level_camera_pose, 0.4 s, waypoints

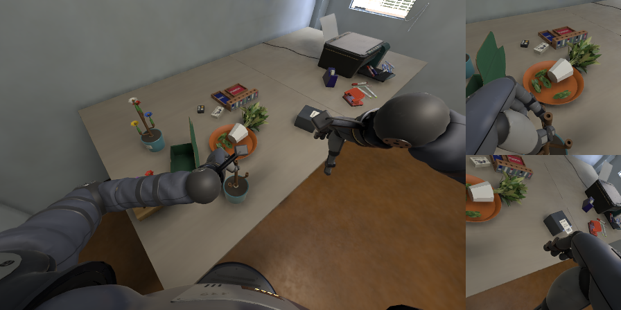R 236 354 290, 0 100 0, 12 0 99, 96, tips 15 -12 123, 21 106 124, 4 106 125, -13 107 122, -28 104 102. L 8 467 324, 54 80 27, 45 0 -89, 0, tips 16 -37 124, 16 -58 125, 7 -45 63, -10 -43 56, -22 -42 51. Base. Camera 683, 0 79 62, 100 0 0
R559589322500600500512500599096t500500500i500500500m500500500r500500500l500500500 L502617331554580527545500411000t500500500i500500500m500500500r500500500l500500500 B500500500

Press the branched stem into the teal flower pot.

L502620331553580527545500411000t504470485i506530484m500500499r500500499l501501501
